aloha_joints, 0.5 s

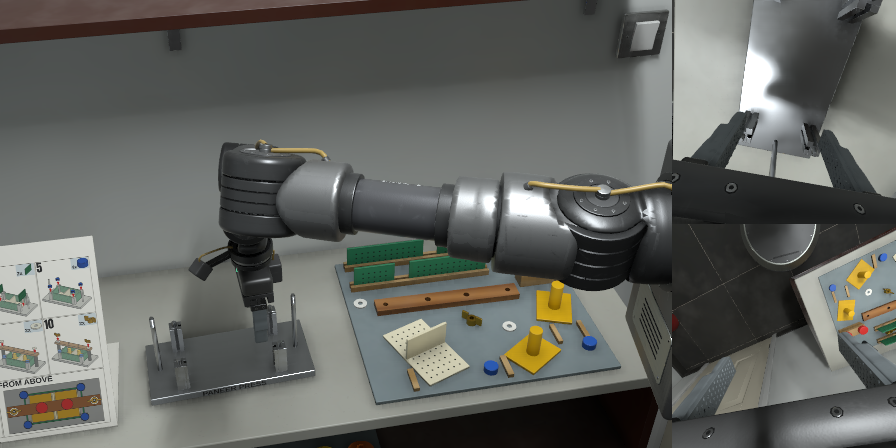R joints 156 5 -126 118 -33 46 -154, 381 -62 450, 0 0 -100, 0 100 0, 110. L joints 99 81 -127 80 -63 6 15, 361 680 96, 0 0 -100, 97 26 0, 78. Torso joints 841. Base. Camera -712 527 1066, 81 2 -59, 1 -100 -1
[1.736, 1.419, -2.208, 1.402, -1.107, 0.101, 0.261, 0.71, 2.720, 0.095, -2.195, 2.067, -0.582, 0.802, -2.693, 1.00, 0.841, 0.000, 0.000, 0.000]

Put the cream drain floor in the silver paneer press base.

[1.615, 1.378, -2.216, 1.367, -0.982, 0.123, 0.286, 0.71, 2.721, 0.096, -2.194, 2.069, -0.581, 0.802, -2.692, 1.00, 0.841, 0.000, 0.000, 0.000]
